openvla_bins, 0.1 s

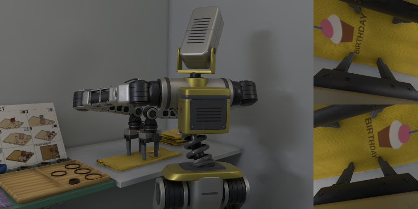R -32 247 1502, -1 99 11, 70 -7 71, 70. L -110 238 1578, -1 99 11, -70 7 -71, 69. Base. Camera 432, 1 -99 -11

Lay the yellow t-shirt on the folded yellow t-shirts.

128 129 128 128 128 128 162 128 130 128 128 128 128 159 128 128 128
